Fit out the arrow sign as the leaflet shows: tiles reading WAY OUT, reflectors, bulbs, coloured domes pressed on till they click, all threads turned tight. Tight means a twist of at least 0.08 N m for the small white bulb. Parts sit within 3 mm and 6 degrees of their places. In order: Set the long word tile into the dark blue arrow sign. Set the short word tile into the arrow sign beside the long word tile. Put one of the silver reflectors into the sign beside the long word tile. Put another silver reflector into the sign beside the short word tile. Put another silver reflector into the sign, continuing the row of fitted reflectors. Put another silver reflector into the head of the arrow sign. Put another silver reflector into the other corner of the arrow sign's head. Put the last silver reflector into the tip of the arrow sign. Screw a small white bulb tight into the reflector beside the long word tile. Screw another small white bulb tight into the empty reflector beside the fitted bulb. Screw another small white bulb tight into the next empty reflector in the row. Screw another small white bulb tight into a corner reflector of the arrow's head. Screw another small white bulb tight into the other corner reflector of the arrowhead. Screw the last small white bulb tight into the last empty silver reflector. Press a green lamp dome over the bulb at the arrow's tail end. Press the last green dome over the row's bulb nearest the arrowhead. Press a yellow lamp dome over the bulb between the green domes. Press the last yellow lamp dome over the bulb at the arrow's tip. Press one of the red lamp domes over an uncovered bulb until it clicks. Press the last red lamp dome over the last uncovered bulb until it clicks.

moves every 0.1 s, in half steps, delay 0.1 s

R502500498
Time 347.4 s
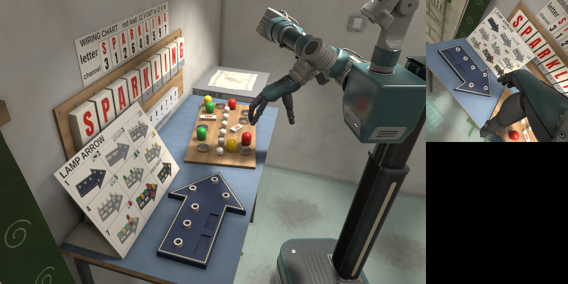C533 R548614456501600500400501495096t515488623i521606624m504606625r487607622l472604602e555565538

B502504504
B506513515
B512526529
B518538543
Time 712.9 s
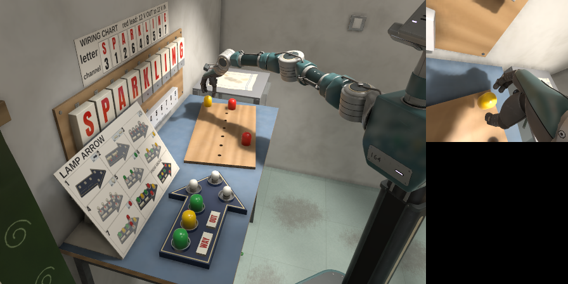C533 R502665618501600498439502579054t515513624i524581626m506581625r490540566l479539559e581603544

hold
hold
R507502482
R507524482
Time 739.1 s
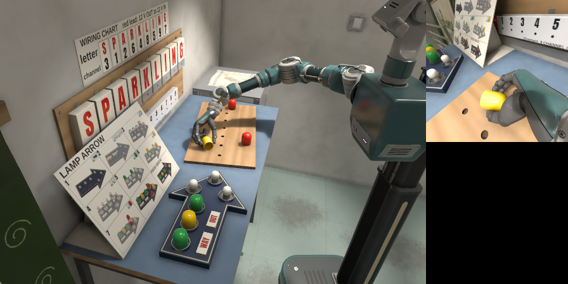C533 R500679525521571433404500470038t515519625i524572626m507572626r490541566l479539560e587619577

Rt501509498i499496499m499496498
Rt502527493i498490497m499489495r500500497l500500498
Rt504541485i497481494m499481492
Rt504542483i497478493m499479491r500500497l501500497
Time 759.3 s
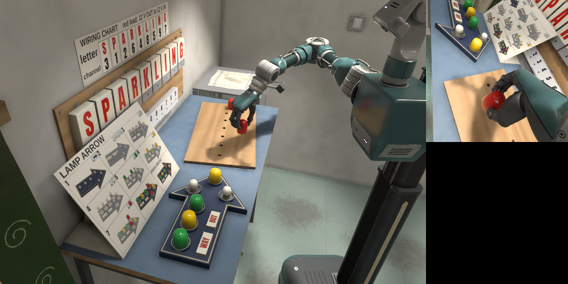C533 R534655518500600500415500447034t516522624i524570625m505571625r490542556l478541551e610599588

R442502406500502500500t502534488i498483495m500482493e403472457
R440502408t503538485i498481494m500480492
R438502408t503539484i497480494m500479492
R440502408i497481494
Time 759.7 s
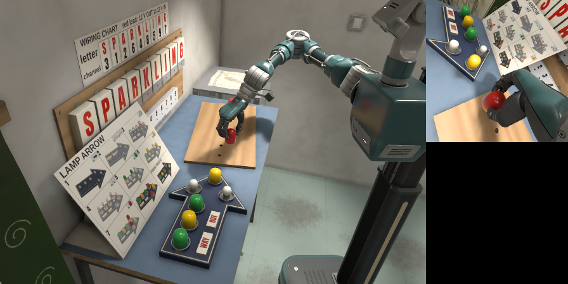C533 R521655499500600500415500447033t515523624i524570625m505571625r490543556l478541551e586591577

R440500408500502502500
R440502410e430488431
R440502410
R440502408
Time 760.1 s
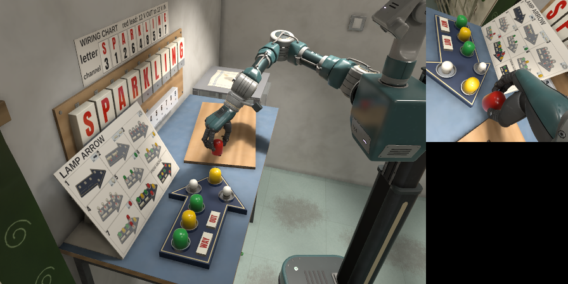C533 R508655481500600500414500448033t515523624i524570625m505572625r490543556l478541551e567589562

R440504410500502500500
R442510414
R447518422e462512431
R462530443e475518452
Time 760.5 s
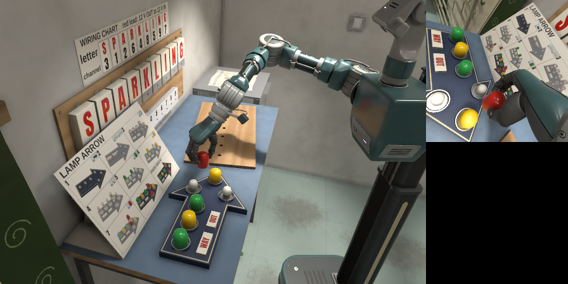C533 R496656462501600501414501449033t515523624i524570625m505572625r490543556l478541551e554589543

R476538466498502502500e486518473
R489528485e496514496
hold
hold
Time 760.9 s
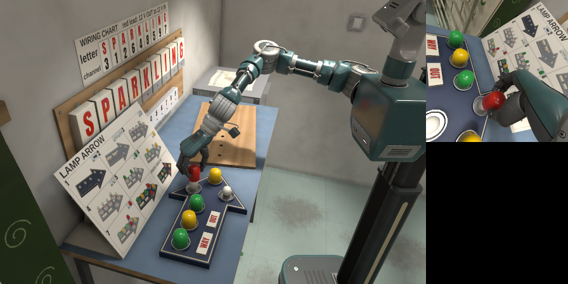C533 R490662454500600500414500450033t515523624i524570625m505572625r490543556l478541551e550592534

R498502498
R496506498
R496522496
R498538496
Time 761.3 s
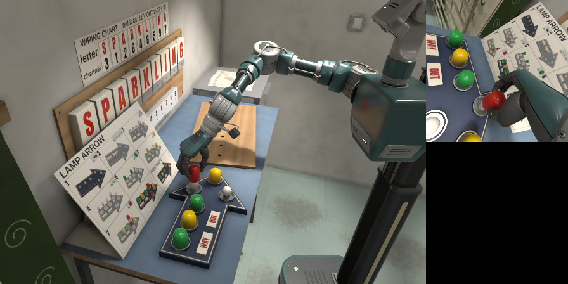C533 R490662454500600500414500450033t515523624i524570625m505572625r490543556l478541551e550593534

R498550496
R498550498
R498542498
R498532498
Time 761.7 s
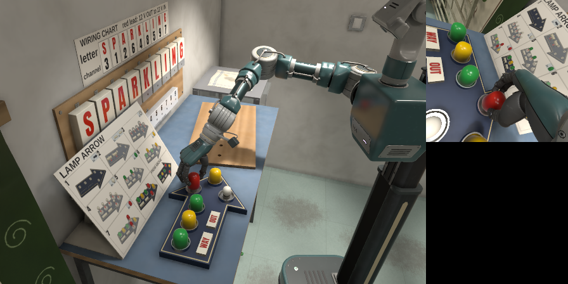C533 R490671454500600500414500450033t515523624i524570625m505572625r490543556l478541551e549598533

R498528498
R498528498e500510502
R498528498
hold
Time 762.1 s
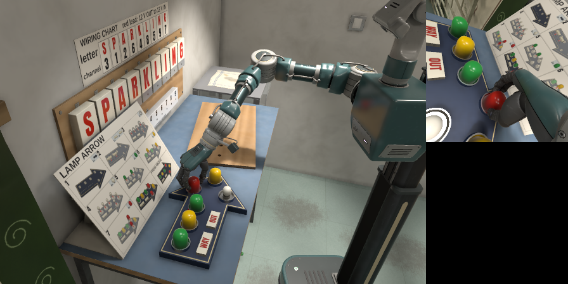C533 R490674454499600499414499450033t514523624i524569625m505571625r490543556l478541551e549600533

R498516498
R500504500
R500498498
R500494498
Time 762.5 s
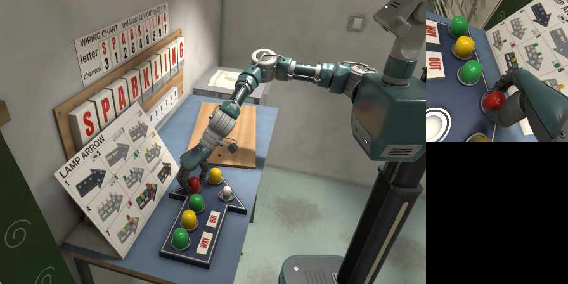C533 R490675454500600500413500450033t514522624i524569625m505571625r490543556l478541551e549600532

R500494498
hold
hold
R498498496t502521494i499490497m500489496
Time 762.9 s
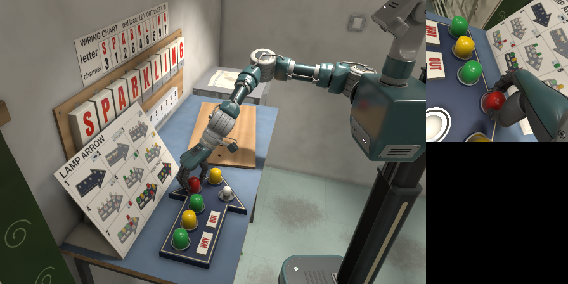C533 R490674454500600500414500450033t514522624i524570625m505572625r490543556l478541551e549600533

R498502498t500499500i500499500m500499500
Ri500501500m500501500
R500504498t500499500i500502500m500502500
Rt500499500i500502500m500502500
Rt500498500i500502500m500502500
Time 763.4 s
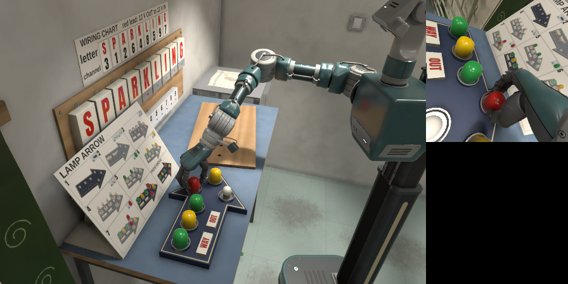C533 R490674454500600500414499450039t514519624i524572625m505574626r490543556l478541551e549600533

Rt500493500i500507500m500507500r500498504l500500502
R498500498t501494500m501506499r500499503l500499503
R498484498t501497500m501503499r500498507l501498506
R498466500t501499500i500502500m501501500r500500504
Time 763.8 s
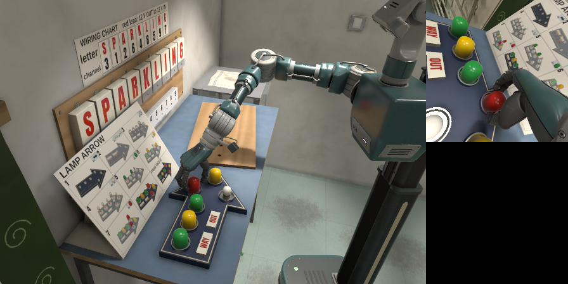C533 R490674454500600500414500450051t514514624i524579625m506580625r490542559l478541553e549600533

R501450512t500498500i500502500m500501500r500500504l500500503e512468527
R506446528t500499500r500500502l500500502e518462537
R514460561r500500502e534470568
R520484590e546484589
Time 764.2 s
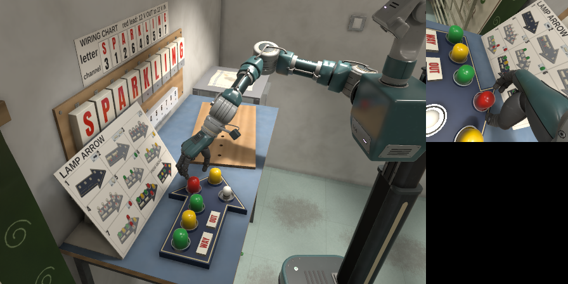C533 R492663458499600500414499450053t515513624i524581625m506581625r490541564l478539558e551594537

R525498606r500499501l500500501
R525502606502498498500r500499501
R525502604
R525502604
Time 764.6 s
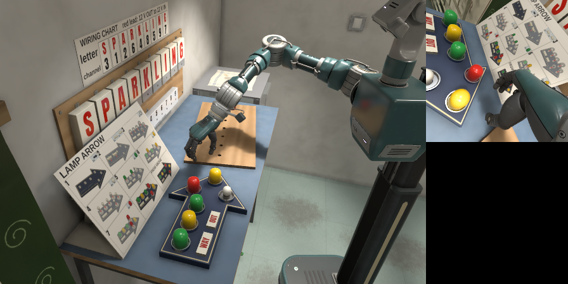C533 R497662480500600500414500449054t515513624i524581625m506581625r490540565l478539559e561592554

R525502606e579504581
R525502606e581502574
R525502606
R525504606
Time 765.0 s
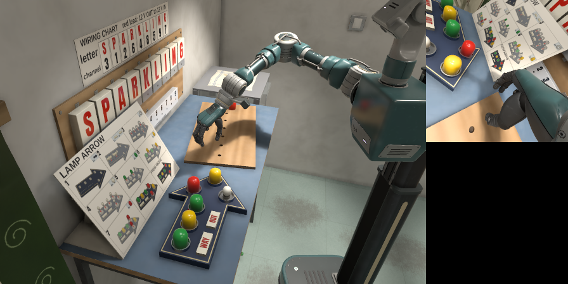C533 R503662503500600500414500449054t515513624i524581625m506581625r490540566l478539559e575593570

R527504606
R527502604
R525500604
R525502606e582514534
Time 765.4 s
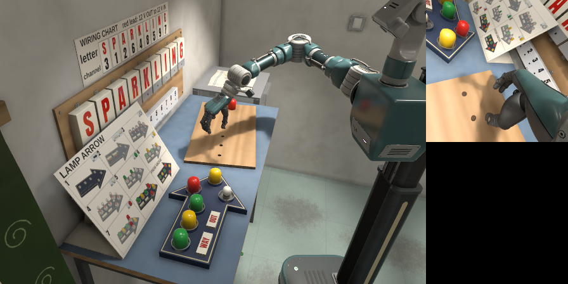C533 R509662526500600500414500449054t515513624i524581625m506581625r490540566l478539559e592596581

R525502606
R525502606500498500500
R527502604
R525502606
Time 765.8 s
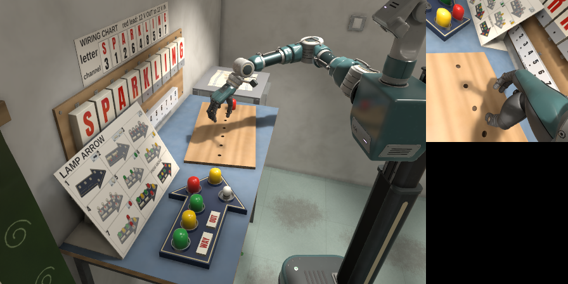C533 R515662548500600500414499448054t515513624i524581625m506581625r490540566l478539559e608600587

R525500606502500498500
R525502606
R527502604
R527500604
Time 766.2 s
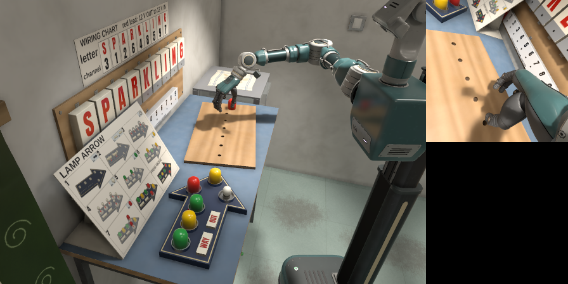C533 R521662571500600500415500448054t515513624i524581625m506581625r490540566l478539559e618602589

R525500604
R525500604
R525504604502498500500
R525506602
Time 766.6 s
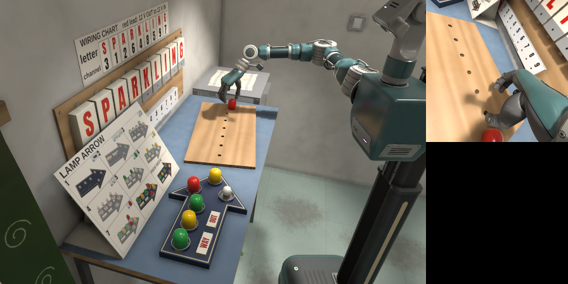C533 R527662594500600500415500448054t515513624i524581625m506581625r490540566l478539559e623603590

R520518586
R516526565
R508520535
hold
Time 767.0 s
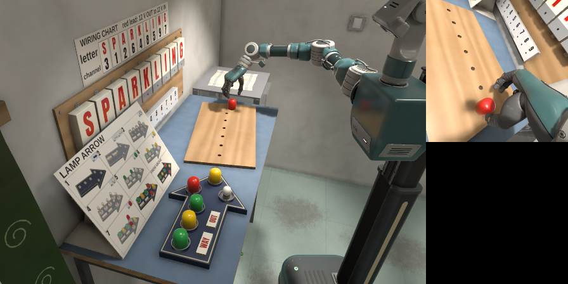C533 R532665611500600500415500447054t515513624i524581625m506581625r490540566l478539559e621603590

hold
hold
R498526496
R496550498
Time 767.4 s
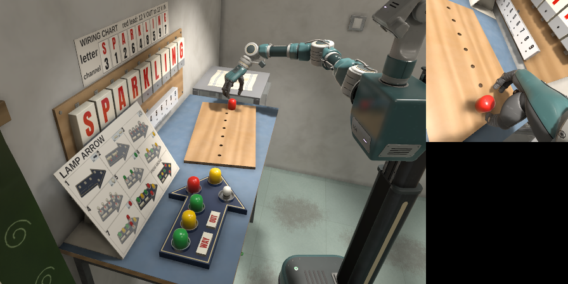C533 R532666612500600501415500447054t515513624i524581625m506581625r490540566l478539559e621603590

R496552498
R498538498t500503500i500497500m500498500
R500526496t500509500i500491500m500492500
R500518496t500512500i500488500m500488500
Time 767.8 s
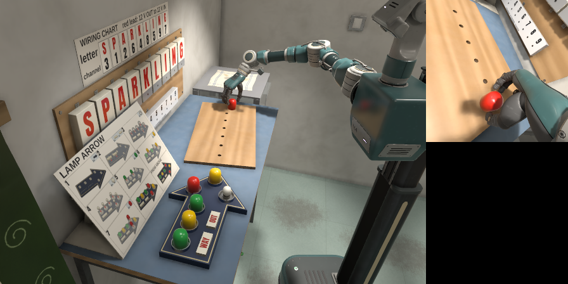C533 R532675612500600500415500447050t515514624i524579625m506580625r490540566l478539559e618604589

R498508496t500511500i499488500m500488500
Rt500503500i499496500m500492500
Rt501515497i499495499m500495498r500500499l501500499
Rt503532490i498488496m500489495r500500497l501500497
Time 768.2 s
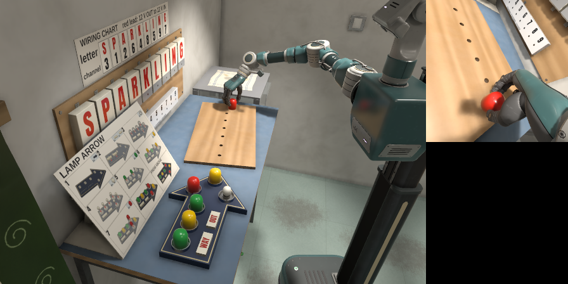C533 R531677612500600501415500447037t515519625i524570626m506571626r490540566l478539559e617604589

Rt505543483i498481494m499483492
Rt505540483m499482492r500500497l501500497
Rt505542483i497477493m500478492r500500497
Rt504541483l500500498
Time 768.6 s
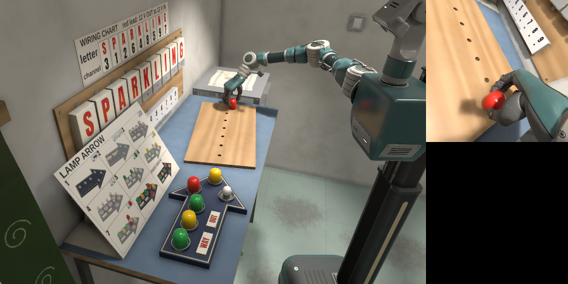C533 R532677612500600501415500447033t515523624i525570625m505572625r490540562l479539556e617604589

R500498496r500500497l500500498
R500490496
R500470496i497478493m499478491r500501497l500501498
R499450490
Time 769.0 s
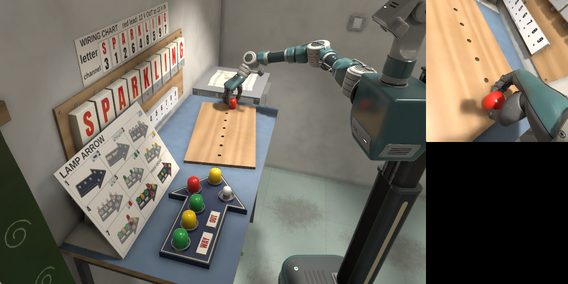C533 R532675612500600501415500447033t515523624i524570625m507572625r490540559l479540553e618604589

R498432472
R495424448r499501499l500501499
R493442419
R491468397498502498500
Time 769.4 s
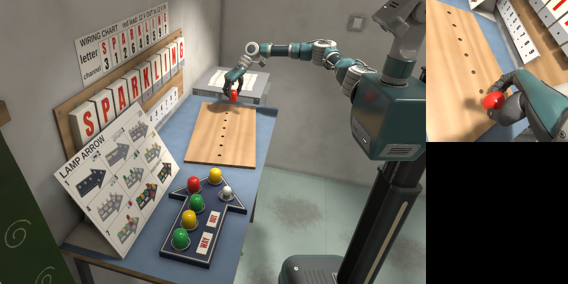C533 R531661605499600501415500447033t515523624i525570625m507572625r490541557l478541552e623603590

R490490385t505542482r500501499l500501499
R490498385
R490502383
R490502383500502502500
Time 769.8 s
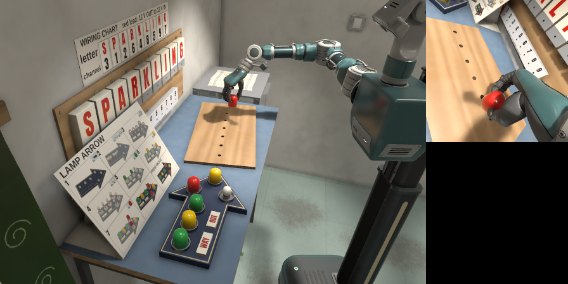C533 R529659582500600501414501448033t515523624i525570625m507572625r490542556l478542551e627603590

R490502383
R490502383
R488502383
R490502385498502498500
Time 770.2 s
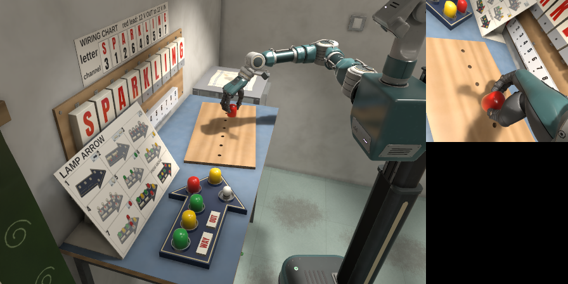C533 R527659558499600501414500449033t515523624i525570625m507572625r490542556l478542551e625603590

R490500385
R490502383
R490502383
R490502383t506542482r500501500
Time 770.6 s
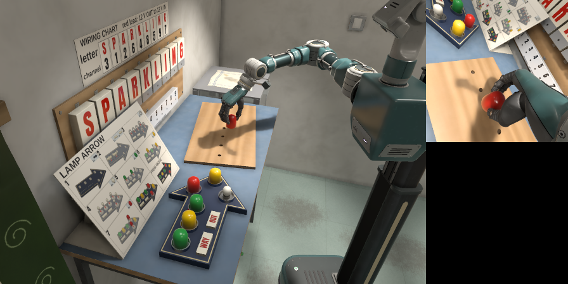C533 R525659534500600501413500450033t515523624i525570625m507572625r490542556l478542551e614603589

R490502383
R490502383500502500500
R490502383
R490502383
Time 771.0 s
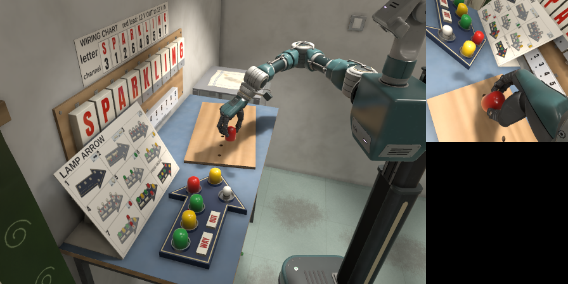C533 R523659510500600501413500451033t515523624i525570625m507572625r490543556l478542551e598604584

R492502385
R492502385
R490502385500502500500
R490502383
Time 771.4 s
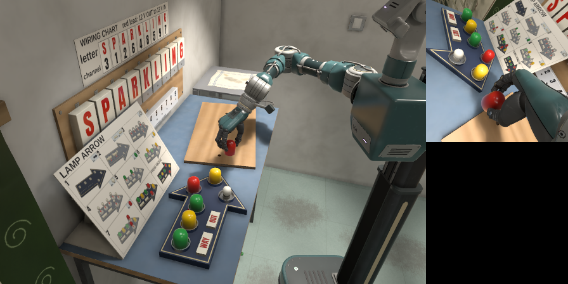C533 R521659486500600501413500451033t515523624i525570625m507572625r490543556l478542551e578606573

R490502383
R492504385498502500500
R491504389
R491508397
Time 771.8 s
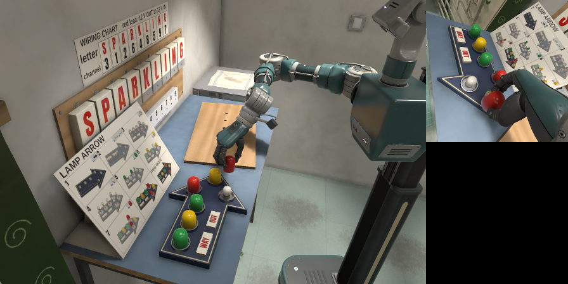C533 R519660462500600500412500452033t515523624i525570625m507572625r490543556l478542551e561609555

R492514415
R494520439
R496516470
R497508490
